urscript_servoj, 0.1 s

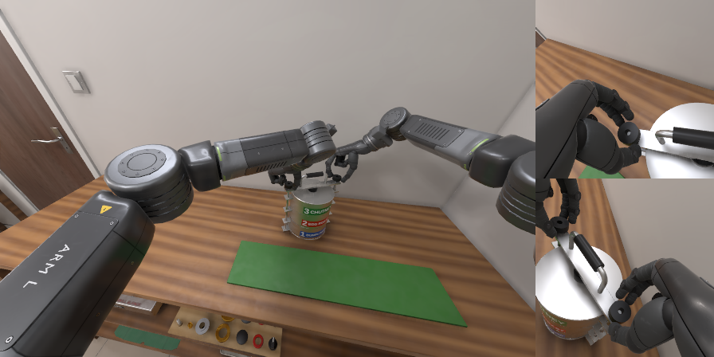R joints -66 146 61 47 148 -67 -39, 632 -246 220, -17 17 -97, 70 71 0, 31, tips 15 24 124, 24 70 125, 6 70 125, -10 40 66, -22 39 59. L joints 107 -6 -93 63 65 -96 117, 591 -74 220, 17 -17 -97, -69 -72 0, 31, tips 15 -24 124, 24 -70 125, 7 -70 125, -10 -40 66, -21 -39 60. Torso joints 261. Base. Head -1 29. Camera 119 -3 551, 84 -1 -55, -1 -100 0
servoj([-1.1557, 2.5555, 1.0586, 0.8176, 2.5860, -1.1754, -0.6874]) # right
rq_move(172) # right
set_thumb([0.015, 0.024, 0.124]) # right
set_index([0.024, 0.070, 0.125]) # right
set_middle([0.006, 0.070, 0.125]) # right
set_ring([-0.010, 0.040, 0.066]) # right
set_little([-0.022, 0.039, 0.059]) # right
servoj([1.8690, -0.0984, -1.6262, 1.1074, 1.1317, -1.6729, 2.0442]) # left
rq_move(172) # left
set_thumb([0.015, -0.024, 0.124]) # left
set_index([0.024, -0.070, 0.125]) # left
set_middle([0.007, -0.070, 0.125]) # left
set_ring([-0.010, -0.040, 0.066]) # left
set_little([-0.021, -0.039, 0.060]) # left
set_torso([0.261])
set_base([0.000, 0.000, 0.0000])
set_head([-0.0090, 0.5128])

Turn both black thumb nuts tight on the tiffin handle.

servoj([-1.1475, 2.5448, 1.0507, 0.8446, 2.5787, -1.1502, -0.6600]) # right
rq_move(173) # right
servoj([1.8683, -0.0899, -1.6246, 1.1192, 1.1301, -1.6609, 2.0275]) # left
rq_move(173) # left
set_thumb([0.015, -0.023, 0.124]) # left
set_middle([0.007, -0.069, 0.125]) # left
set_ring([-0.010, -0.040, 0.065]) # left
set_base([0.000, 0.000, 0.0001])
